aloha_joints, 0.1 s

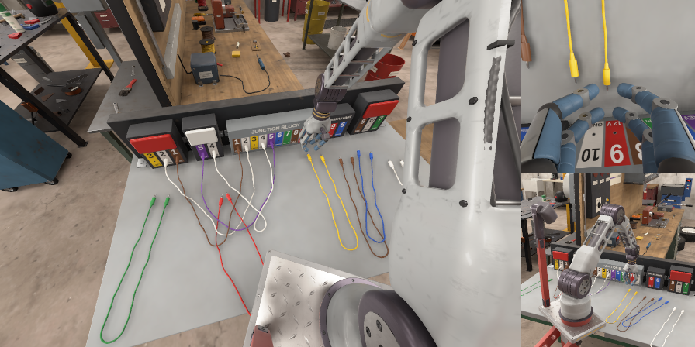R joints -15 43 101 0 35 -100, 799 153 61, 1 1 -100, -42 91 0, 23, tips 19 -19 146, 18 20 147, -18 14 147, -18 -13 146. Torso joints 484. Base. Head 16 55. Camera 243 210 594, 55 16 -82, 28 -96 0
[-0.266, 0.758, 1.762, 0.008, 0.608, -1.748, 0.18, 0.019, -0.019, 0.146, 0.018, 0.020, 0.147, -0.018, 0.014, 0.147, -0.018, -0.013, 0.146, 0.484, 0.000, 0.000, 0.000, 0.282, 0.962]

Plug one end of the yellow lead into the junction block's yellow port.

[-0.264, 0.750, 1.786, 0.008, 0.599, -1.750, 0.18, 0.019, -0.019, 0.146, 0.018, 0.020, 0.147, -0.018, 0.013, 0.146, -0.018, -0.013, 0.146, 0.484, 0.000, 0.000, 0.000, 0.282, 0.962]
